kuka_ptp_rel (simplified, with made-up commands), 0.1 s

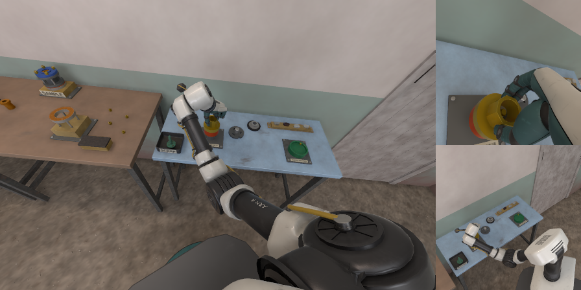R joints 43 0 79 -33 -95 58, 597 -325 124, 0 1 -100, 40 -92 -1, 36, tips 15 21 124, 24 72 125, 6 72 125, -10 42 56, -22 41 51. Torso joints 218. Base. Head -30 45. Camera 137 -44 656, 49 -35 -80, -49 -87 8

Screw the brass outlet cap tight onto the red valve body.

PTP_REL {A1 3.48, A2 -0.27, A3 -6.52, A4 -1.08, A5 -4.11, A6 10.20}
GRIP(21.2)
